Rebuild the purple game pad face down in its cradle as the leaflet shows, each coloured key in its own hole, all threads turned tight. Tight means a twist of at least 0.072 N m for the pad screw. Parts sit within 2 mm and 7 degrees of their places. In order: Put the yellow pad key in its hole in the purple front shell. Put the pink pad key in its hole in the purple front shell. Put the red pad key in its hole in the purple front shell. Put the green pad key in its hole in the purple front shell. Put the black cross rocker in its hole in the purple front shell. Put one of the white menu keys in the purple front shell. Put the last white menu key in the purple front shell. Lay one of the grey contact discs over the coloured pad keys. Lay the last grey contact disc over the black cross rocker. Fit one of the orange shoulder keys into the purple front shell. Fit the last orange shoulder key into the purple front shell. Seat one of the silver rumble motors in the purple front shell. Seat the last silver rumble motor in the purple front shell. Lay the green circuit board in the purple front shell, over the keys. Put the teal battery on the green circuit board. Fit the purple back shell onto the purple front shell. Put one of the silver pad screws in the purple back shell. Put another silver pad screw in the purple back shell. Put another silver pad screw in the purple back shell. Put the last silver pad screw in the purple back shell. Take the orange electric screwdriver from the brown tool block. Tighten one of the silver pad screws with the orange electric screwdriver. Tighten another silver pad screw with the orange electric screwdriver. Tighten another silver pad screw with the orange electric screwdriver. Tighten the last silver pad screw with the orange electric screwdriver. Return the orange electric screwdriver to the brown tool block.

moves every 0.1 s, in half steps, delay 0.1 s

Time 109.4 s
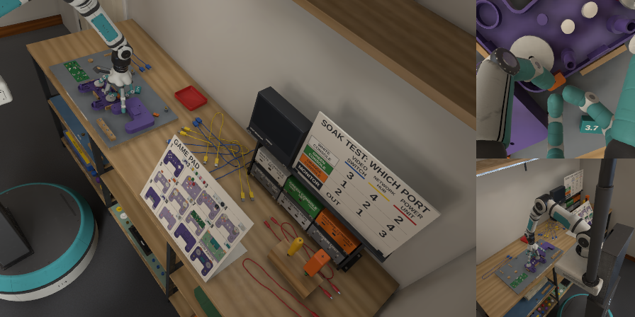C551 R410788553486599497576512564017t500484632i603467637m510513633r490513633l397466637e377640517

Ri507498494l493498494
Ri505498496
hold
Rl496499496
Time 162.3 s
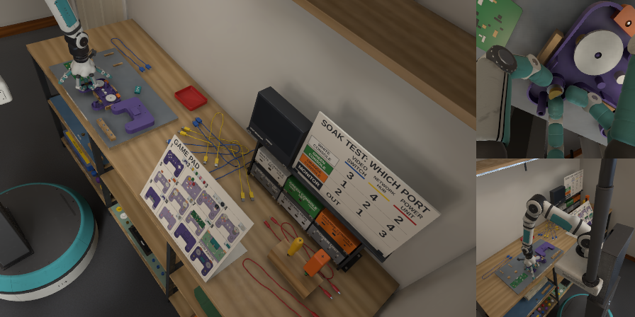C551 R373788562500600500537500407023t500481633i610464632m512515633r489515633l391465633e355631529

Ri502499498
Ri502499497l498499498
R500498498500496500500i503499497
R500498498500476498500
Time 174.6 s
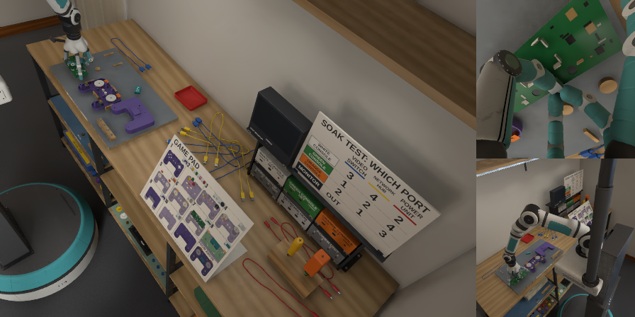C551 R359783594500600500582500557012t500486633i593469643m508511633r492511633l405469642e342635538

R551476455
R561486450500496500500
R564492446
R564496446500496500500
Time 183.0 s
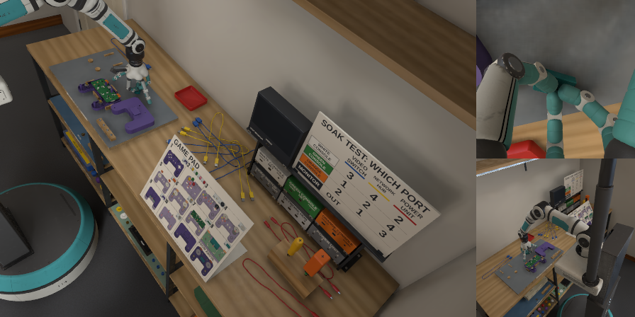C551 R428791571500600500556500583005t500490632i612464629m507508632r493508632l390464632e378653523

R497500526
R497500528
R495500526t500500501
R495500526m499501501
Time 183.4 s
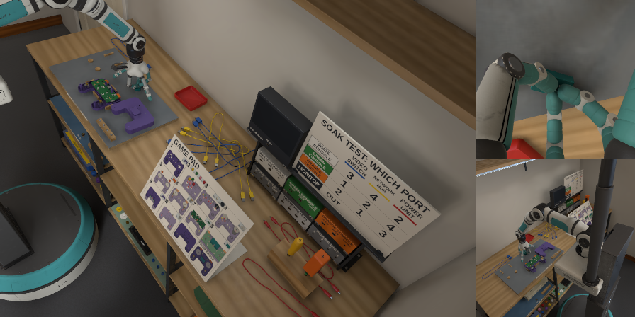C551 R428791577500600500557500583005t500490632i612464629m507508632r493508632l390464632e377657525

R497500526
R497502520
R498500514
R498494508t500499501
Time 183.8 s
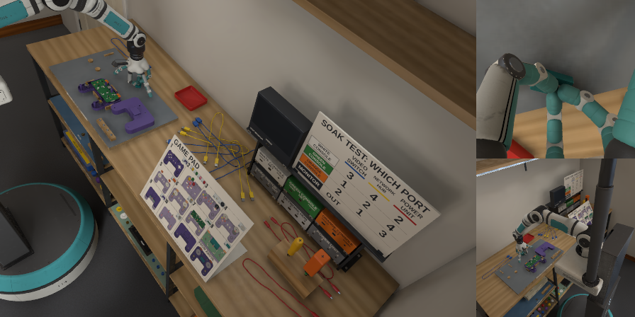C551 R427791582500600500557500582004t500490632i612464629m506508632r493507632l390464632e376659526

R498486500
R498482498
R500482498
Rt500500499m500500499
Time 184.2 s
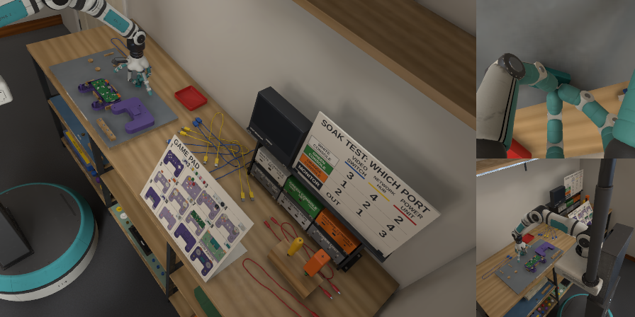C551 R427789583500600500556500583006t500489633i612464629m507508633r493508633l390464632e375658527

R500496496
hold
hold
R500496498500506498500t500498500m500502500r500502500
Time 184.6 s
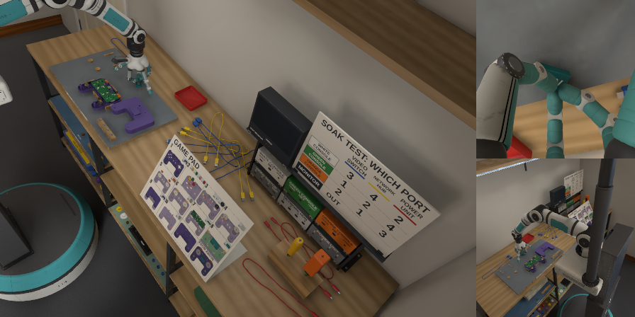C551 R427788583500600500556500583006t500490632i612464629m507509633r493508633l390464632e375657526

R500494498500514498500t500494500m502504500r498505500
R500494496500524500500t500491500m504507500r496507500
R500494494500530500500t500490500m506509500r494509500
R502492494502534500500t500489500m507510500r493509500
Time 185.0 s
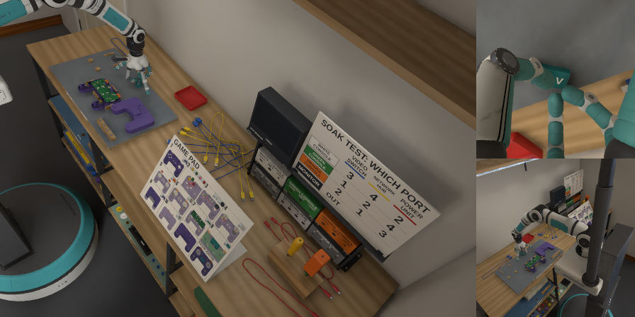C551 R427787583500600500570500572021t500481632i612464629m511514632r490514632l390464632e375656526

R502490496502538500500r494507500
R500490496500540500500
R500490496500542500500
R502490496500540500500
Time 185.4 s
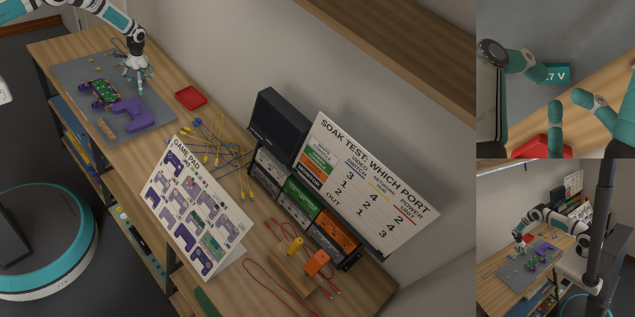C551 R427785582500600500588499547037t500473632i612464629m516521633r484521632l390464632e375655526

R502492494500540500500
R500492494500540500500
R500492494500538500500
R500492496500532500500
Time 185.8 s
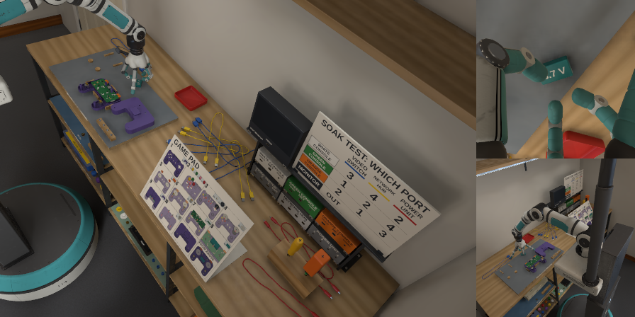C551 R428784582501600500598500518038t500473632i612464629m516522633r484521633l390464632e375653525

R500492496500526500500
R500494496500520500500
R500496496500514500500
R500496496500508500500
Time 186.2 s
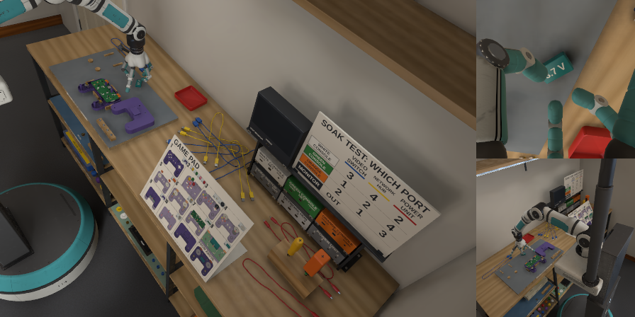C551 R428783581500600500600500503038t500473632i612464629m516522633r484521633l390464632e375653525

hold
R500498498
hold
R500500498
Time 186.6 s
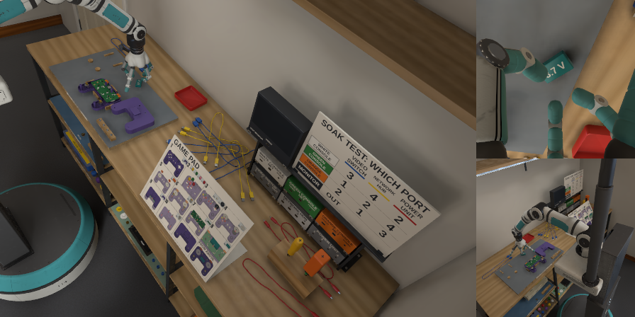C551 R428783581500600499600500501038t500473632i612464629m516522633r484521633l390464632e375653525

R500510496
R500524496
R500534496
R500536496
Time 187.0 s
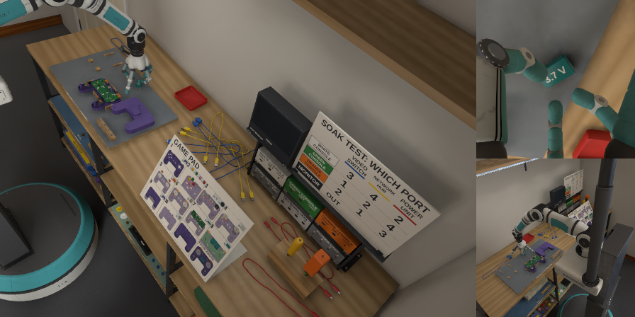C551 R428788581500600499600500501038t500473632i612464629m516522633r484521633l390464632e376657526

R500528498502502500500
R500518498
hold
hold
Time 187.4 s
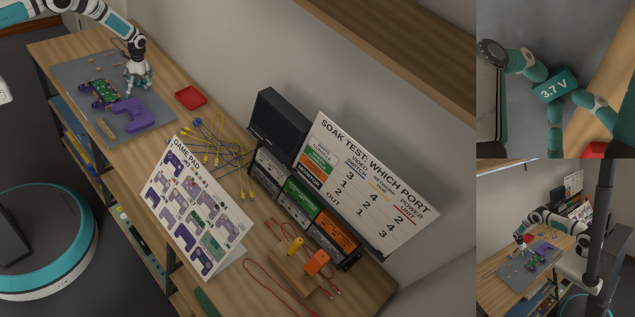C551 R428793581500600500600500500038t500473632i612464629m516522633r484521633l390464632e376661526

R500498498t500502500m499499500r501499500l497499497
Rt500505500m497496500r503496500
hold
Rt500504500m497496500r503496500
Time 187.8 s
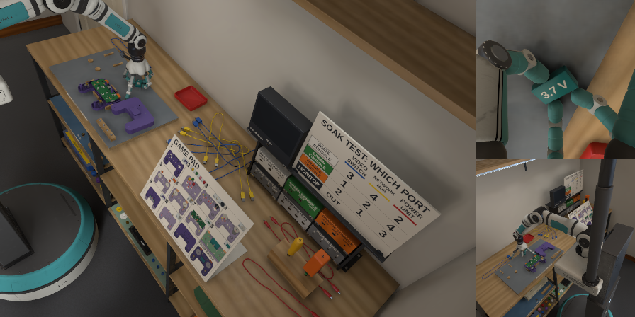C551 R428793581500600500600500500031t500477632i612464629m514519633r486519633l390464631e376661526

Rt500504500m497496500r503496500
Rt500499500m497496500r501500500
Rt500501499m499499499r501499499l498499498
Rt500503497i498501502m499497497r502497497l501500500
Rt500507496i495501504m498496496r503495496l504501503
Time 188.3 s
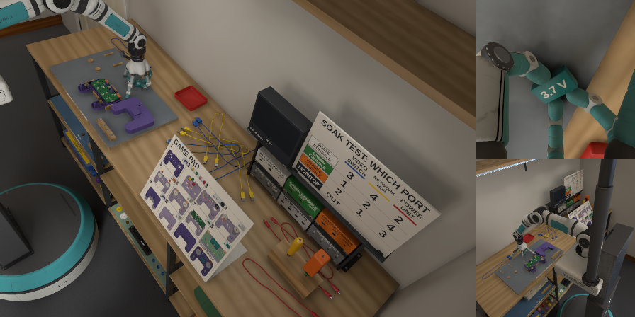C551 R428793581500600500600500500027t500477633i612464629m512517633r487517633l390464631e376661526

Rt500506496i494502505r503496497l506502505
Rt500506497i494502505r503495497l505502504
R498492498i494502505l503501503
R500486498i494502504m498495496r502495497l503501502
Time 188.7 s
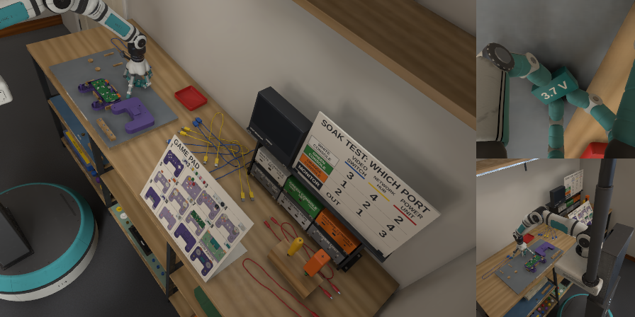C551 R428792581500600500600500500026t500479632i605466635m512517632r489517632l398467639e376660526

R500480498i494502504
R500474496i494502504l502501501
R500474498i494502504l504501502
R500482498i494502504m498494497r501495497l505501503
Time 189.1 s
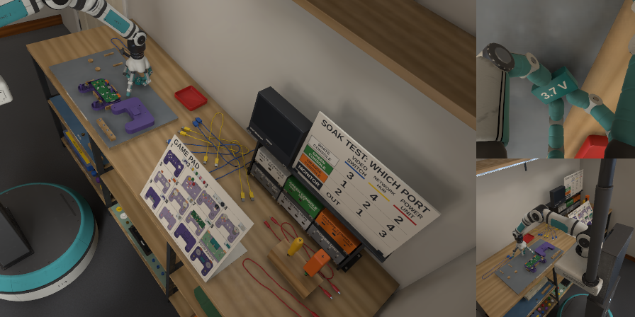C551 R428788581500600500600500500026t500479632i598468640m512517632r489517632l402468640e376656526

Ri494502503l505502503
R500496498i494502503l505502503
Ri494502503
hold
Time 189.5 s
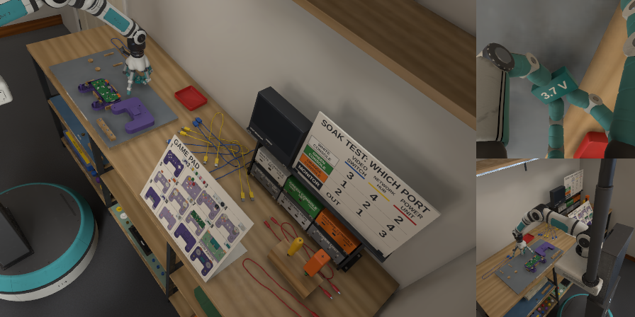C551 R428787581500600500600500500026t500479632i592470643m511517633r489517632l407470643e376656526

R500494498
R498484496
R496474496500494500500
R492472492500474500500
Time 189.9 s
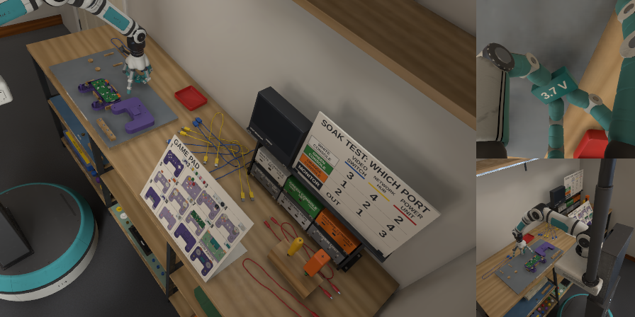C551 R428784581500600500600500502026t500479632i589471645m511517633r489517632l408470644e375653525

R486474488500454502500
R482480486500436502500
R478484483500426500500m499494496r500494497l501500500
R475488481500424500500
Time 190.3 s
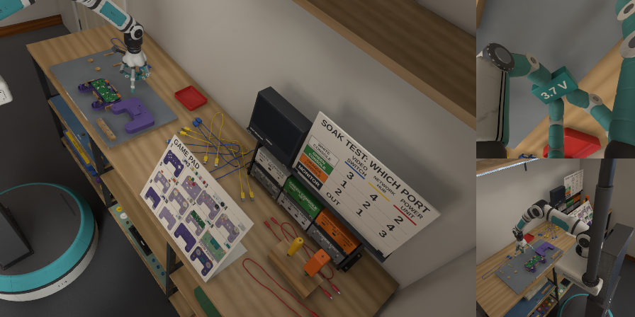C551 R425780579500600500592500539026t500479632i589471645m511517633r489517632l408470644e374648524

R475490479500424502500
R475492479498424502500l502501501
R475494479498424500500
R475494481500424500500
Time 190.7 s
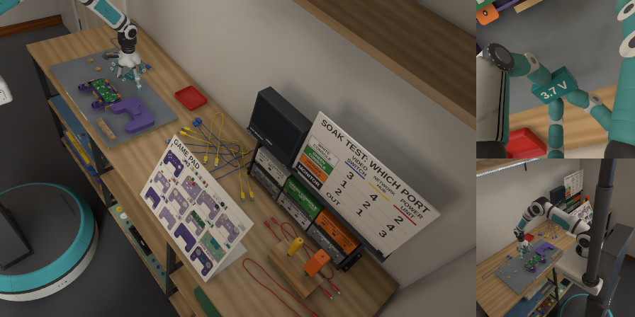C551 R418779574500600499548501588026t500479632i589471645m511517632r488517632l410471645e372641523

R475496479500424502500
R475496479500422500500
R475498479500422500500
R475498479500424500500
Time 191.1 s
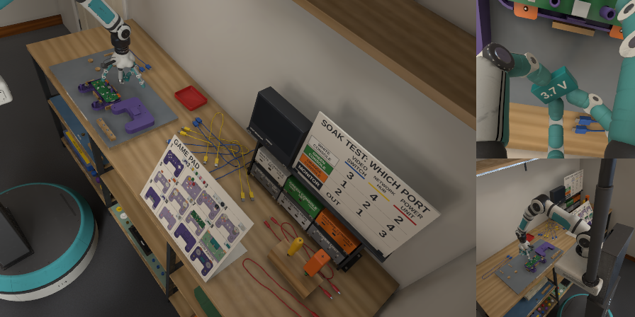C551 R413778570500600499490501599026t500479632i589471645m511517632r488517632l410471645e370636522

R475498479498424500500
R473498479498422500500m500493497r500494498
R473498479500422500500
R475498479500424500500
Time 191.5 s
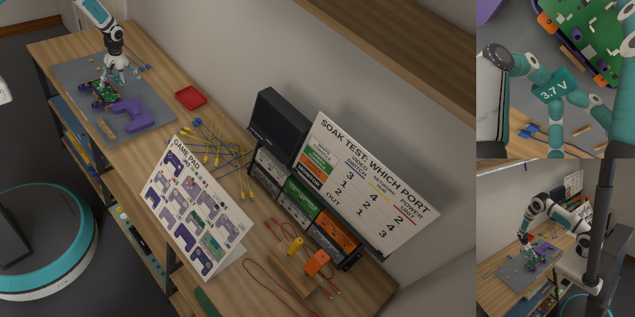C551 R407778567501600498441502581026t500479632i589471645m512517632r488517632l410471645e368634522

R475498479500424500500
R473498479500424500500
R473498479500424500500
R475496479500424500500
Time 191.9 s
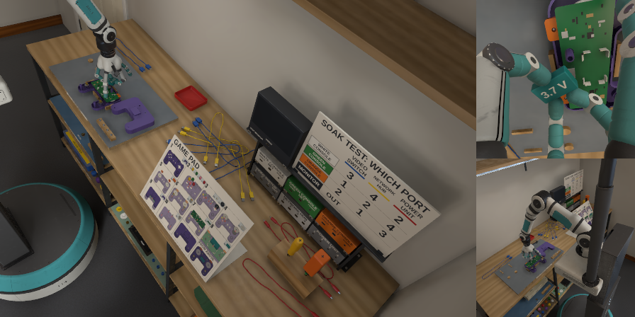C551 R402778563502600499406502534026t500479632i589471645m512517633r488517633l410471645e366630521

R475498479500422500500
R475498479500422500500
R475498481500426500500
R477498481500434500500
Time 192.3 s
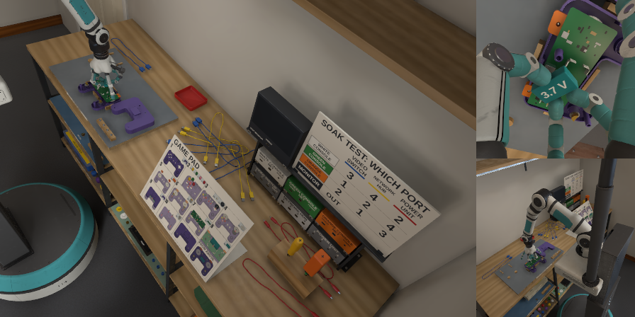C551 R396778559502600500403502475026t500479632i589471645m512517633r488517633l410471645e364626520

R480498483500444500500
R486498488500456500500
R490498490500468500500
R494502494500484500500m500493496r499494497
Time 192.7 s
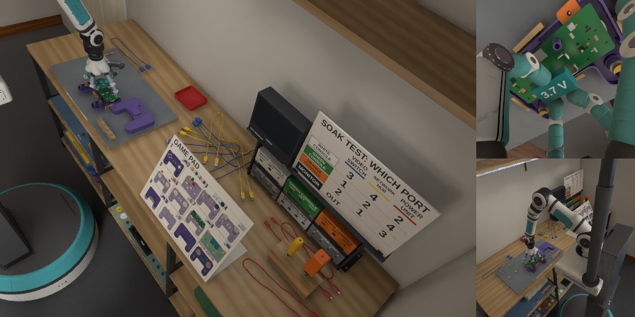C551 R392778556502600501422502438026t500479632i589471645m512517633r488517633l410471645e362624520

R498506496
R500506498
R500502498
R500500498502500500500
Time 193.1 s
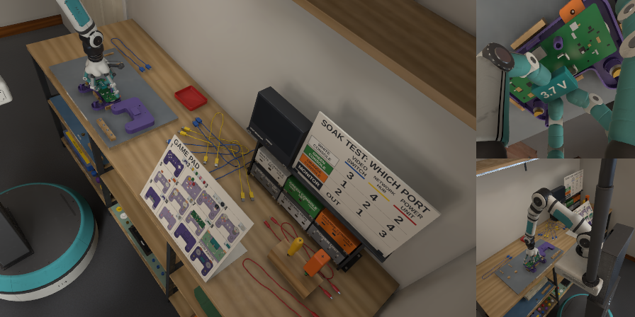C551 R392780556502600501423502436026t500478632i589471645m512517633r488517633l410471645e362625520

hold
R500498496
hold
R500500498
R498510496500498500500
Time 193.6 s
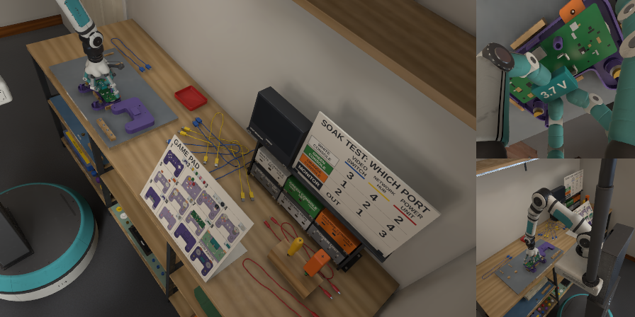C551 R392780556502600502423503436026t500478632i589471645m512517633r488517633l410471645e363625520

R498518494500496500500
R500520494500496500500
R500518496
R500510500
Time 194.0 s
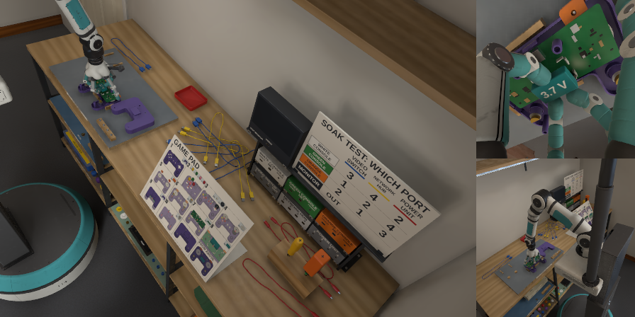C551 R391784555502600501425502434026t500478632i589471645m512517633r488516633l410471645e364629522

Rm501493496r498494497
R498498500
R496498498
R496500496
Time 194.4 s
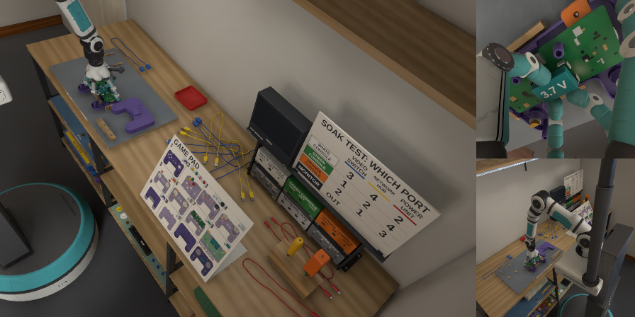C551 R391785556502600501425502434026t500478632i589471645m512516632r487516633l410471645e364629522

R498500494
R500500496
R502498498t500505497m500496498r500496498
Rt500502499m500498499r500499499
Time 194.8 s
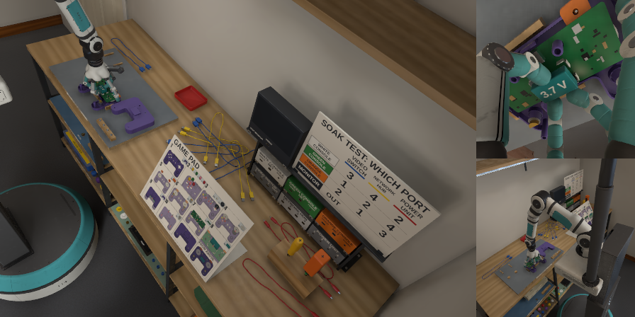C551 R391785555502600501425502434026t500478632i589471645m512516632r487516633l410471645e364629522

Rt500499500m500501500r500501500
R500498498
Rt500499500m501501500r499501500
Rt500499500
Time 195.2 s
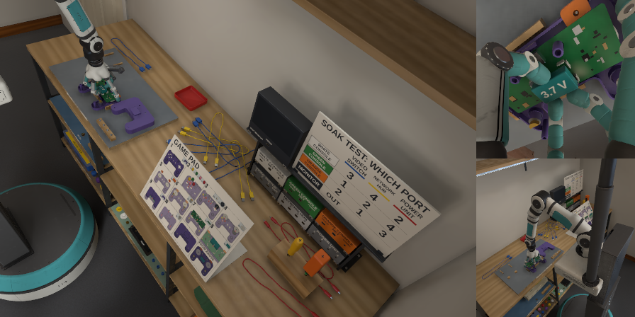C551 R391785555502600501425502434028t500477633i589471645m512518633r487517633l410471645e364629522

Rt500497500m502502500r498502500
hold
Rt500499500i511496494m502502500r498502500l489496494
Ri513496492r499502500l487496492
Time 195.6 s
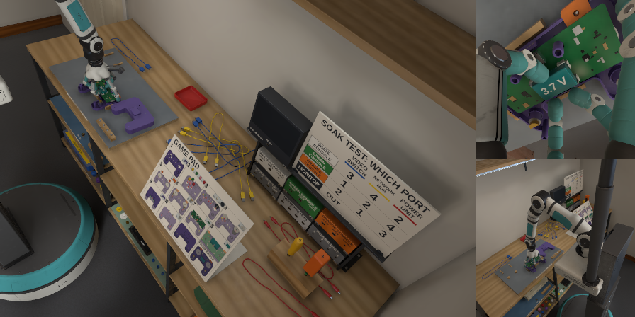C551 R391785555502600501425502434033t500474633i589471645m513519633r486519633l410471645e364629522

Ri516495490m501501500l487496492
Ri514495490l488496491
Ri511496492l489496491
hold
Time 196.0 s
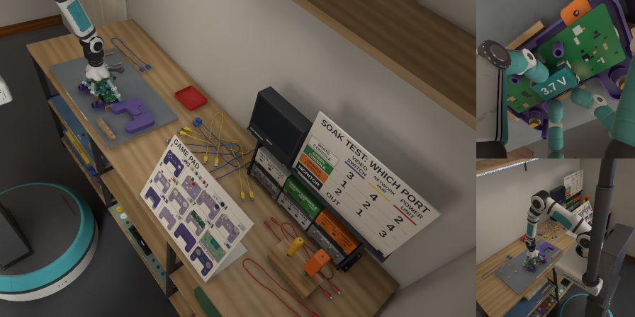C551 R391785555502600501425502434035t500475633i605466635m515520633r485521633l396467637e364629522

Ri503499497l495498496
R500496498t500499500m501502500r499501500
R500486498t500496500i501500499m502503500r498503500l499500499
R502474496500504500500
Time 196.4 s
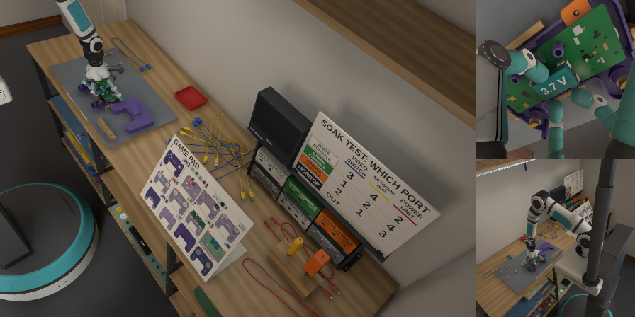C551 R391785556502600501425502434036t500474633i612464630m515521633r485521633l387463629e364628522

R508468492500524500500
R516468488500546500500
R524474483500564500500
R531480479500574500500
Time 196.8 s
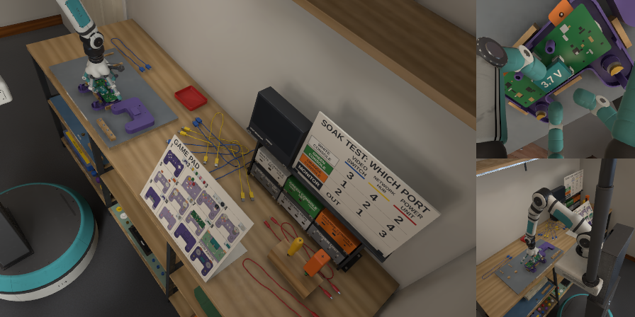C551 R394778554502600501411503455042t500471633i613463629m517523633r483523633l388464629e364624518

R533486475500576502500
R535490477500576500500
R537492477500576500500
R537494477500576500500
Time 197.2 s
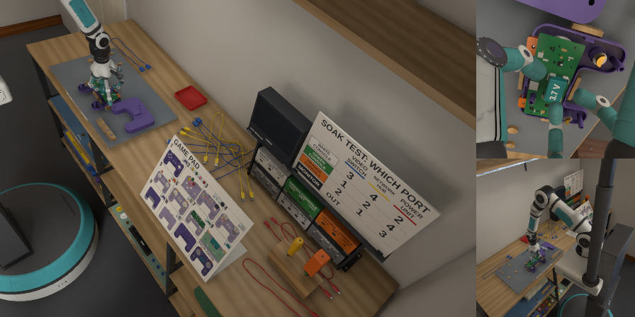C551 R401776549502600500401502513042t500471633i613464629m517523633r483523633l388464629e367623514

R537498475500576500500
R535498475500576500500
R535498475500576500500
R537498475500576500500
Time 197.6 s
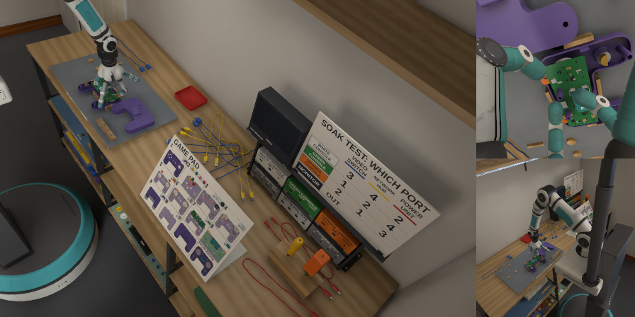C551 R408776545501600499420502560042t500471633i613464629m517523633r483523633l388464629e371624512

R537500475500576500500
R537498475502576500500
R535498475502578500500
R535498477500576500500
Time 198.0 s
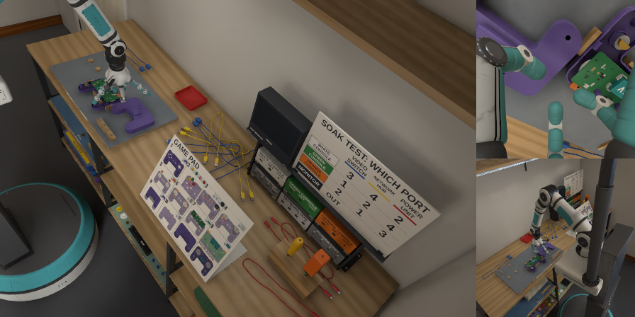C551 R418776539500600499475501597042t500471633i613464629m517523633r483523633l388464629e376626507

R537498477500576500500
R535498475500576500500
R535498475500576498500
R535498477500574498500
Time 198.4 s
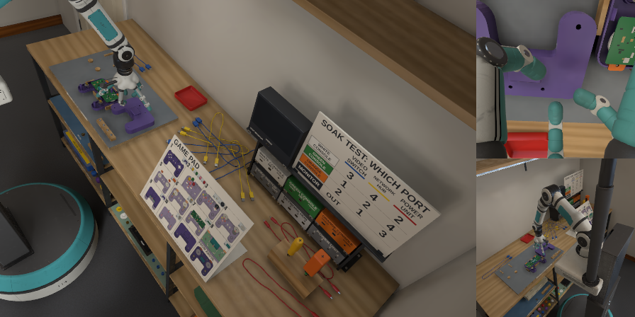C551 R425776535499600499527501596042t500471633i613464629m517523633r483523633l388464629e379627504

R531498479500566500500
R524498483500556500500
R518500487502542498500
R512500490502528498500
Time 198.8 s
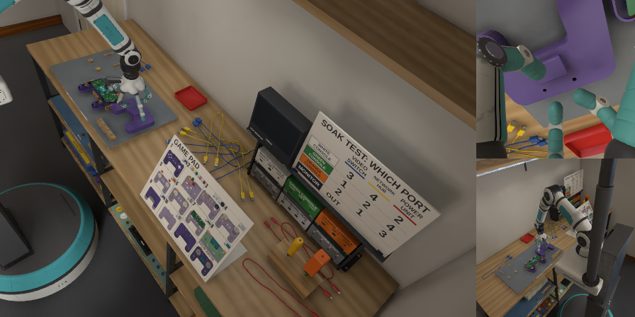C551 R432776530500600500574500568042t500471633i613464629m517523633r483523633l388464629e382629501

R506498492500514500500
hold
hold
R498498500500500500500
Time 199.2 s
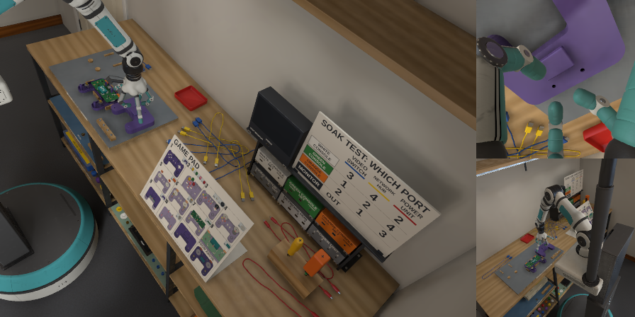C551 R434776529500600500580500560042t500471633i613464629m517523633r483523633l388464629e383629500

hold
R500500498
R500512498
R498526500
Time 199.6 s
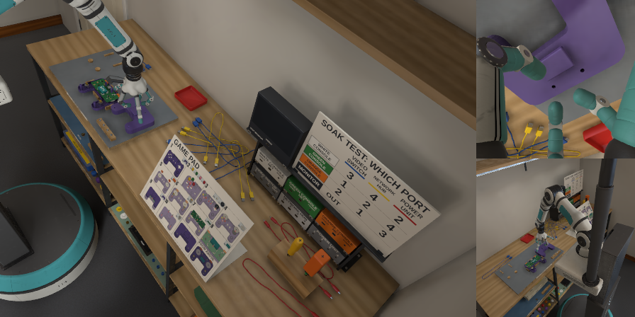C551 R434777529500600500580500560042t500471633i613464629m517523633r483523633l388464629e383630500

R498534500
R498536498
R500528498
R500518498
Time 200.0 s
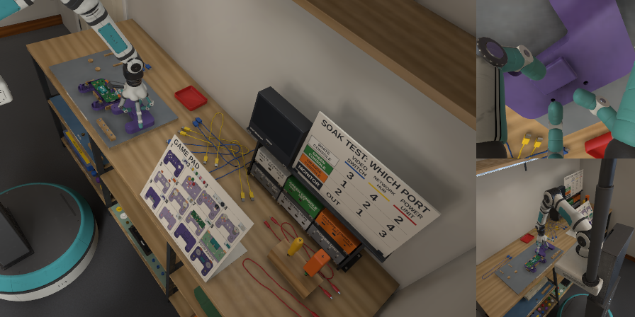C551 R434785529500600500580500560042t500471633i613464629m517523633r483523633l388464629e386636502

hold
R498502498
Rt500503500m499498500r501498500
Rt500506500m497496500r503496500
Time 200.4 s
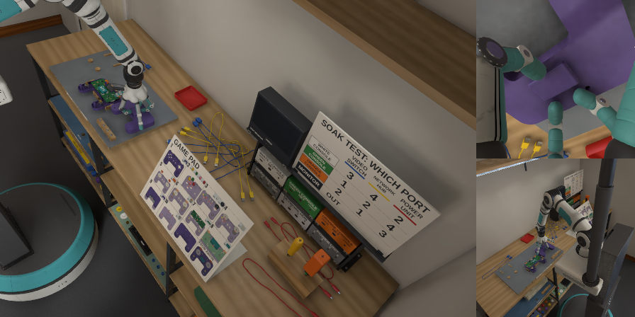C551 R434786529500600500580500560042t500471633i613464629m517523633r483523633l388464629e386637502

Rm497496500r503496500
Rt500502500m497496500r503496500
Rt500498500m500499500r503496500
Rt500501499i499500501m499498499r501499499l500500501
R498498498t500504498i494502505m499498498r501499498l504501504
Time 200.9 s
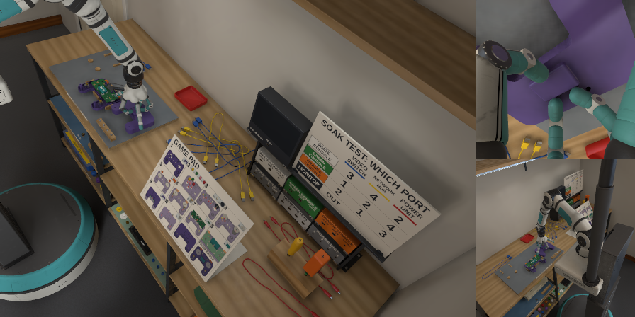C551 R434786529500600500580500560033t500474633i613464629m514519633r487519633l387464629e386637502

Rr500499498l506502505
Ri494502505l506502506
Ri494502505m499497498l504501503
Ri494502505r500497499
